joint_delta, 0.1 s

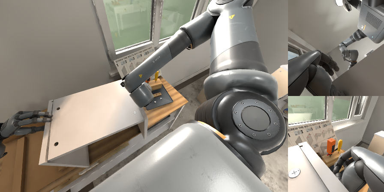R joints 102 71 -117 136 -135 82 -8, 447 -214 1042, 44 18 -88, 38 -92 0, 0, tips 15 43 106, 24 52 108, 6 44 69, -13 41 62. L joints 45 75 -79 82 7 89 53, 469 213 1108, -15 -85 -51, 9 51 -86, 53, tips 17 -10 123, 27 -80 125, 6 -80 124, -13 -40 67. Torso joints 768. Base. Head -33 54. Camera 112 -41 1519, 50 -32 -80, -54 -84 0

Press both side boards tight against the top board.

R496479508482507504498500t502499500i500499499m500500500r500500500 L498491501502503492496486t500496500i500500500m500500500r500500500 B500500500
